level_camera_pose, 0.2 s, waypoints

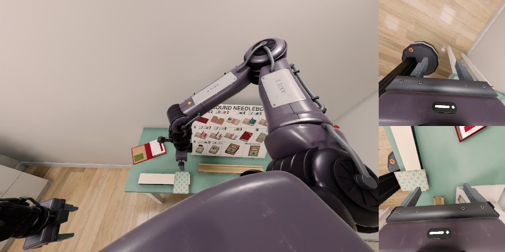R -31 589 268, -1 100 0, 2 0 100, 108. L -420 566 9, 0 100 0, -34 0 94, 70. Base. Head -29 52. Camera 1485, 0 79 62, 100 0 0
R492647317499600500502500600108 L395641252500600500466500594070 B500500500 E500500

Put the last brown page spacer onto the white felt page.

R497647315500600500474500596108 E501500
